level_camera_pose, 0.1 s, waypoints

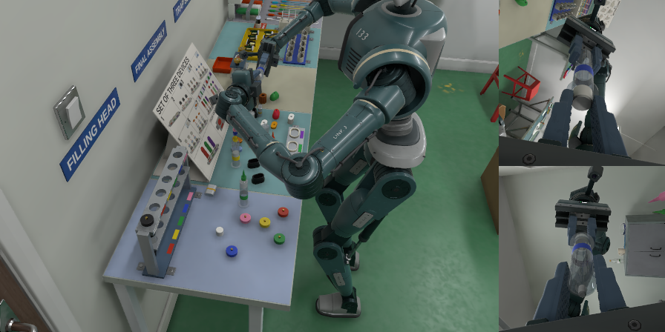R 42 711 1217, -16 -21 -97, -19 97 -18, 25. L 23 690 1117, 37 17 91, -12 -96 23, 20. Base. Camera 991, 0 69 73, 100 0 0
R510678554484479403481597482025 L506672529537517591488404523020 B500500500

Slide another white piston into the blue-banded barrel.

R511678554484479403481597482015 L506673531537518591487404524013
